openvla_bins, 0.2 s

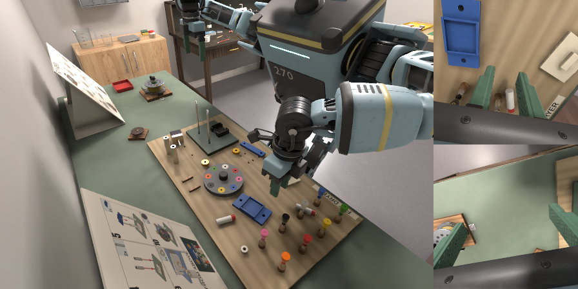R -90 -367 899, 3 77 64, 55 52 -65, 110. L 161 111 571, 3 77 64, 74 -45 50, 30. Base. Camera 522, -3 -77 -64

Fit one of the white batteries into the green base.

128 128 128 128 128 128 255 112 130 121 130 171 164 68 128 128 128
